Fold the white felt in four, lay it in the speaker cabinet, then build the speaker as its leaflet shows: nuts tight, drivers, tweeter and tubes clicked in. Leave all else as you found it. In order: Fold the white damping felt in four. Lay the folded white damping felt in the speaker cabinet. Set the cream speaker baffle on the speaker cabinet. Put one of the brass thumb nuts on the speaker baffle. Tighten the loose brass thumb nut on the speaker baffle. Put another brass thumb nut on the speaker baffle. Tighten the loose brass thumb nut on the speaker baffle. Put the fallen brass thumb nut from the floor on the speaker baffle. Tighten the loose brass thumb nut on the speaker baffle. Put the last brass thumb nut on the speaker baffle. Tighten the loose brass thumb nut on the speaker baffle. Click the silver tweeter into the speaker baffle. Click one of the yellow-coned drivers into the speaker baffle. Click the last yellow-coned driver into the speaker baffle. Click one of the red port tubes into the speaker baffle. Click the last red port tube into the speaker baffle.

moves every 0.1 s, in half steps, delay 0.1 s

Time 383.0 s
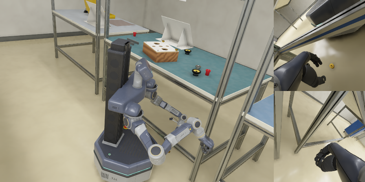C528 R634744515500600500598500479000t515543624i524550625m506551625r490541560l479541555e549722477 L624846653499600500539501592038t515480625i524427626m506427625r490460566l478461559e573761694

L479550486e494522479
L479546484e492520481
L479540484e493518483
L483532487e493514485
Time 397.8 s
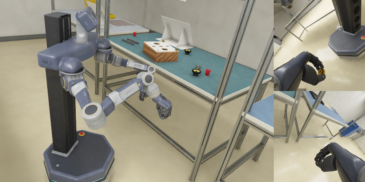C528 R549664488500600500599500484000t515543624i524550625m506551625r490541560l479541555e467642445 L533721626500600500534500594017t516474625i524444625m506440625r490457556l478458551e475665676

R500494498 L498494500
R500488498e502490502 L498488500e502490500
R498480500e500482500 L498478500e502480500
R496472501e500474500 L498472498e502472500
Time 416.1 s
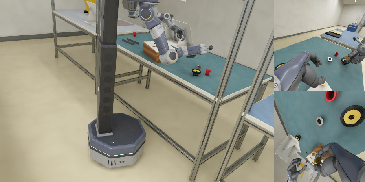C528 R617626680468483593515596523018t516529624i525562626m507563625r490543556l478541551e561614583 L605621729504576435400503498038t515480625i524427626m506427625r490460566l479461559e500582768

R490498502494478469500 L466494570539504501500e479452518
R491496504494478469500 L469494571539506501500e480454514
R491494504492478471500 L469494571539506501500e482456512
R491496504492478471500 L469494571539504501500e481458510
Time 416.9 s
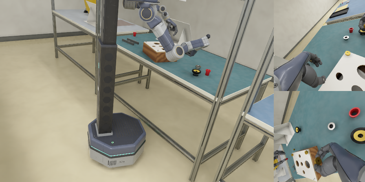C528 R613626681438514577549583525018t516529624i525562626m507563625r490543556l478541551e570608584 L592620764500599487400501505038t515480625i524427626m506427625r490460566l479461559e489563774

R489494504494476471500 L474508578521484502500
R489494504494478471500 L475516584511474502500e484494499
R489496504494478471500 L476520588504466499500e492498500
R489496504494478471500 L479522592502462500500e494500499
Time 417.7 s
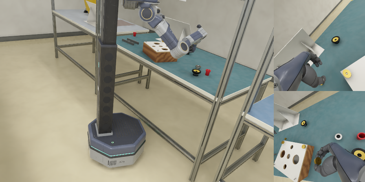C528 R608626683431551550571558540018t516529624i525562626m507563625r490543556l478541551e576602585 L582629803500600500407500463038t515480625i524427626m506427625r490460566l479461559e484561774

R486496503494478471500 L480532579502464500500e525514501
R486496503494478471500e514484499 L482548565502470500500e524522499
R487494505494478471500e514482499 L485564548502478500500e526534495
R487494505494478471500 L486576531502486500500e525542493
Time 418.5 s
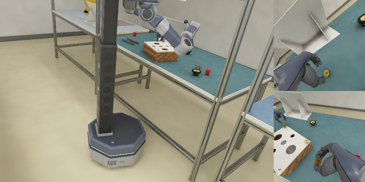C528 R603626685449583523574529561018t516529624i525562626m507563625r490543556l478541551e581596585 L576654824500600500424500435038t515480625i524427626m506427625r490460566l479461559e492574772

R487496505496478468500
R484496503494478469500 L497496496502500500500
R482496503494478471500
R482498503494478471500e511484502
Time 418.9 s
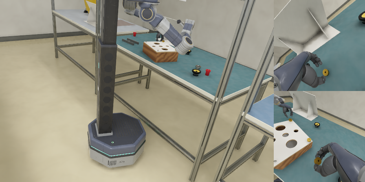C528 R601626685467594511567515572018t516529624i525562626m507563625r490543556l478541551e583594586 L576656824500600500424500435038t515480625i524427626m506427625r490460566l479461559e493576771

R485498505494478471500 L500498498
R484498503494478471500
R484498503494478471500
R482498503495476474500
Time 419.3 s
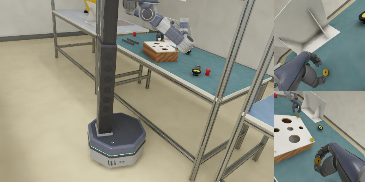C528 R598626686487599503556505582018t516529624i525562626m507563625r490543556l478541551e584591586 L576656824500600500424500435038t515480625i524427626m506427625r490460566l479461559e493576771

R481498506496472478500
R477498508500468488500
R474500511501464496500
R474500511500462500500e509486504
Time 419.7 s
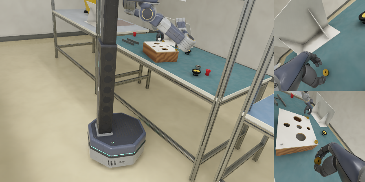C528 R595626688500600500537500593018t516529624i525562626m507563625r490543556l478541551e586590587 L576656824500600500424500435038t515480625i524427626m506427625r490460566l479461559e493576771

R474498511500462500500e510484508
R474498513500462502500t503514497i497490497e507490513
R472500515500462502500e505492517
R472498515502462500500e508490519
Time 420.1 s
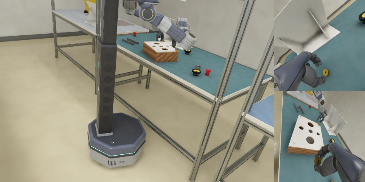C528 R589626692500600499508501600019t516529624i525562626m507563625r490543556l478541551e587587588 L576656824500600500424500435038t515480625i524427626m506427625r490460566l479461559e493576771

R474498515502462500500e506494523
R474498513500464500500
R474498513500464500500
R474498515500462500500t502515495i498489496m499495498
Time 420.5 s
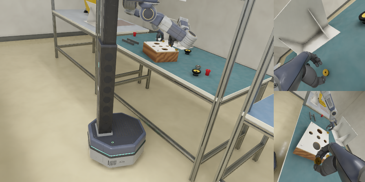C528 R584626696500600500480500598019t517529625i524562626m507563625r490543556l478541551e588586593 L576656824500600500424500435038t515480625i524427626m506427625r490460566l479461559e493576771

R474498515500462500500t502516495
R472498515500462500500m500494498
R474500513500462500500t502517495
R474500511500462500500i498488497
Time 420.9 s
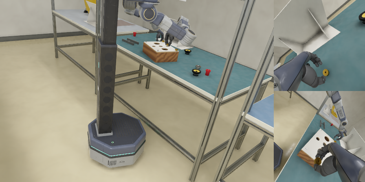C528 R578626699500600500453500588018t516529624i524562626m506563625r490543556l478541551e589585600 L576656824500600500424500435038t515480625i524427626m506427625r490460566l479461559e493576771

R474502511500462500500t501517495e501490538
R475502509500462500500e500488541
R475502507500462500500e497492539
R475504507500462500500e495494540
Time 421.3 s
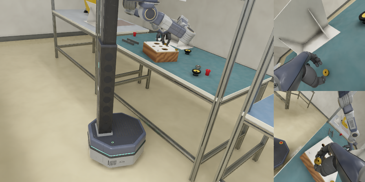C528 R573627702501600500429501571018t516529624i524562627m507563625r490543556l478541551e589583609 L576656824500600500424500435038t515480625i524427626m506427625r490460566l479461559e493576771

R477504506500462500500t502513496i498491496m500496498e494494542
R478504504500462500500e493492540
R478506502500464500500i498491497e491492540
R476508501500464500500e489494541
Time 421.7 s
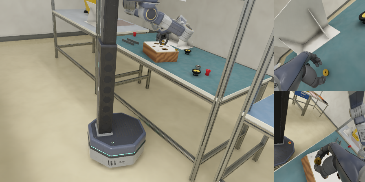C528 R568628704500600500412500548019t516529624i524561626m507563625r490543556l478541551e588582617 L576656824500600500424500435038t515480625i524427626m506427625r490460566l479461559e493576771

R476506501500462500500e488492543
R478506500500462500500e488490545
R478508502500462500500
R480512502500462500500
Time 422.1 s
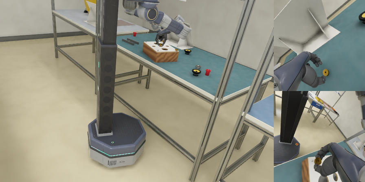C528 R563630705500600500402500521019t516529624i524562626m507563625r490543556l478541551e586580626 L576656824500600500424500435038t515480625i524427626m506427625r490460566l479461559e493576771

R482516501500464500500
R487524498500466500500
R493530497500472500500
R497520496500484500500
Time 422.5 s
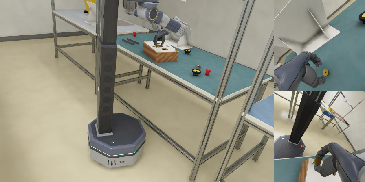C528 R560634705500600500400500494019t516529624i524562626m507563625r490543556l478541551e582580634 L576656824500600500424500435038t515480625i524427626m506427625r490460566l479461559e493576771

hold
R499500496
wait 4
R499498496
hold
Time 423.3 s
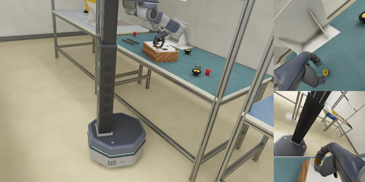C528 R560636705500600500401500490019t516529624i524562626m507563625r490543556l478541551e580580636 L576656824500600500424500435038t515480625i524427626m506427625r490460566l479461559e493576771

hold
hold
R499500496
R501502496
R502504498
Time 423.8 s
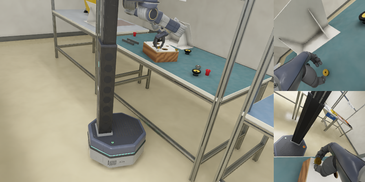C528 R560637705500600500401500490019t516529624i524562626m507563625r490543556l478541551e580580636 L576656824500600500424500435038t515480625i524427626m506427625r490460566l479461559e493576771

R500506498
R497508496
R497508496
R498508498
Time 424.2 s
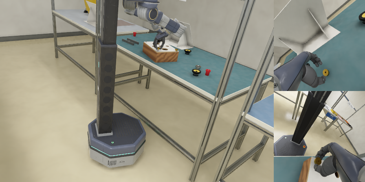C528 R561638705500600500401500490019t516529624i524562626m507563625r490543556l478541551e580581636 L576656824500600500424500435038t515480625i524427626m506427625r490460566l479461559e493576771

R498506498
R497504496
R499502496
Rt501514497i498490497
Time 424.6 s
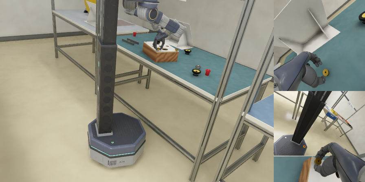C528 R560640705500600500401500490019t516529624i524562626m507563625r490543556l478541551e579581637 L576656824500600500424500435038t515480625i524427626m506427625r490460566l479461559e493576771

hold
hold
R500502498
R500504498
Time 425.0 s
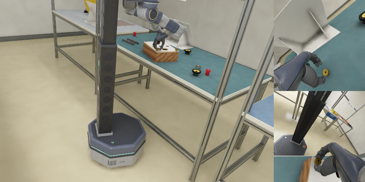C528 R561640705500600500401500490019t515529625i524562626m507564625r490543556l478541551e579582637 L576656824500600500424500435038t515480625i524427626m506427625r490460566l479461559e493576771

R498506498
R497504496500506500500t502516495i498488496m499493498
R499502496500542500500e518512458
R499500496500582498500t502517495
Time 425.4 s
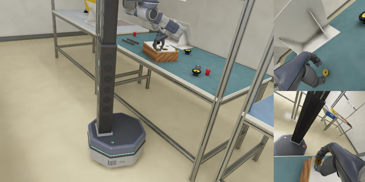C528 R560641705500600500400500496018t515529625i525562626m506563625r490543556l478541551e579582636 L576656824500600500424500435038t515480625i524427626m506427625r490460566l479461559e493576771

R499498494502600498500
R499496496502604500500t503517495i497488496e517534399
R499496496502604500500
R497498496500600500500e490540427
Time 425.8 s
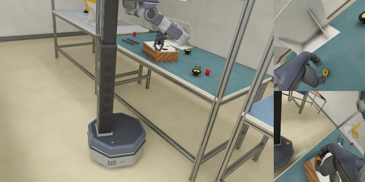C528 R560641705501600499423501564017t513530624i525562626m506563625r490543556l478541551e584589617 L576656824500600500424500435038t515480625i524427626m506427625r490460566l479461559e493576771

R497498496500596500500
R497498496502594500500t506517495m500493497e477540464
R497498496502592500500
R497496496502594500500
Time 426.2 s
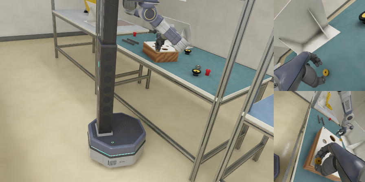C528 R560641705500600500484500599017t514530624i525562626m506563625r490543556l478541551e581598604 L576656824500600500424500435038t515480625i524427626m506427625r490460566l479461559e493576771

R495496497500596498500
R495496497500600498500
R495496497500604498500
R496496499500606498500e461514583
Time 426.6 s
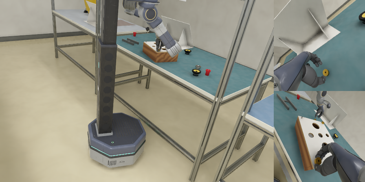C528 R560641705500600500554500584018t514530624i525562626m506563625r490543556l478541551e572608608 L576656824500600500424500435038t515480625i524427626m506427625r490460566l479461559e493576771

R496496499500606498500
R496496499500606498500
R496496499500586498500e466486578
R496496499500544498500
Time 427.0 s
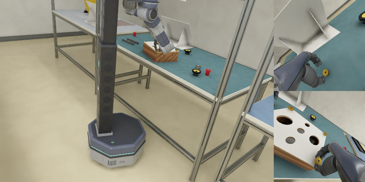C528 R560641705500600500597500523017t514530624i525562626m506563625r490543556l478541551e562610626 L576656824500600500424500435038t515480625i524427626m506427625r490460566l479461559e493576771

hold
hold
hold
R498496498t503510498i498493498m500496499
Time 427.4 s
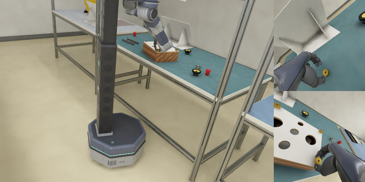C528 R560641705500600500599500511018t515530624i525562626m506563625r490543556l478541551e560608630 L576656824500600500424500435038t515480625i524427626m506427625r490460566l479461559e493576771

R500496500500492500500t500501500i500499500m500499500
R500496500500456500500t500499500i500501500m500501500
R500498500500416502500t500498500i500503500m500503500e536508432
R500498498500400500500t500497500i500505500m500504500
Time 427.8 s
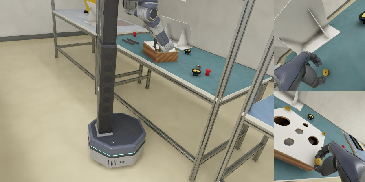C528 R560641706500600500594500534021t514528625i525562626m506565626r490543556l478541551e562609627 L576656824500600500424500435038t515480625i524427626m506427625r490460566l479461559e493576771

R501498496500396500500i500505500m500504500e541496415
R499500496500396500500t499498499m500501500
R499500496500396500500t500500499i500504499r500499502l500499501e545470438
R497498496500400502500i500502500r500498504l500500503
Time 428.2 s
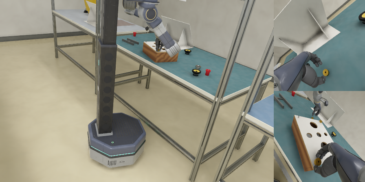C528 R560641706500600499543500590028t514525625i524568626m506568626r490543556l478541551e571608610 L576656824500600500424500435038t515480625i524427626m506427625r490460566l479461559e493576771

R499498496500404502500i499501500l500499503
R502500498500406502500i499499500m501500500r500499507l501498506
R502500498500410502500r500499505
R500498498502410502500r500499504
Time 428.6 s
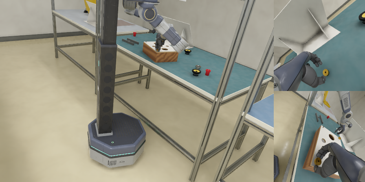C528 R560642705501600499473501596028t514525624i524569626m506567625r490541562l479539556e581599605 L576656824500600500424500435038t515480625i524427626m506427625r490460566l479461559e493576771

R500496498502406502500r500500502l500500502
R500496500500404502500r500500502
R498498498500400500500
R498498498500398500500l500500501e490454600
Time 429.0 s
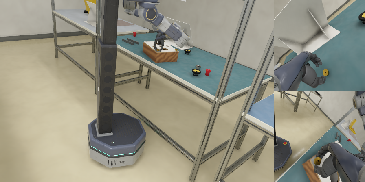C528 R561641705500600499417501556028t514525624i524568626m507567625r490540565l479539559e583592615 L576656824500600500424500435038t515480625i524427626m506427625r490460566l479461559e493576771

R498498498500396500500
R498498498500412500500
R498498498500452502500
R499498496
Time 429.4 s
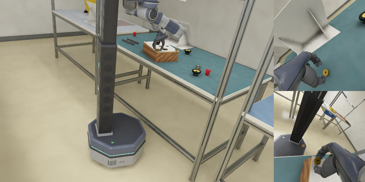C528 R560641706500600500400500491028t514525624i524568626m507567625r490540566l478539560e579583635 L576656824500600500424500435038t515480625i524427626m506427625r490460566l479461559e493576771

hold
hold
hold
hold
